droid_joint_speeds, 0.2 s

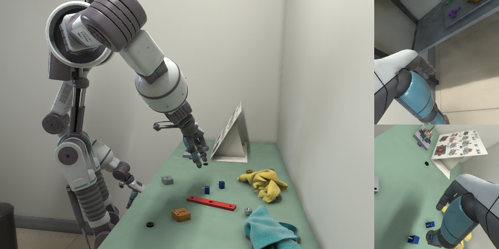R joints 111 75 -146 131 14 -25 34, 446 -292 903, 30 -16 -94, 49 87 1, 34, tips 21 21 153, 22 95 155, 9 55 93. L joints -25 13 -5 88 -19 -23 26, 217 303 445, -6 16 -99, -100 -1 6, 119, tips 22 14 152, 30 -130 154, 6 -130 154. Torso joints 565. Camera 181 -1447 1281, 17 97 -20, 98 -18 0

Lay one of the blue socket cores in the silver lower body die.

[-0.22, 0.34, 0.15, -0.36, 0.76, 0.71, -1.46, 0.71, 0.000, 0.000, 0.000, 0.000, 0.000, 0.000, 0.000, 0.000, 0.000, 0.00, -0.01, 0.01, 0.02, -0.01, -0.01, 0.00, 0.00, 0.000, 0.000, 0.000, 0.000, 0.000, 0.000, 0.000, 0.000, 0.000, -0.004]
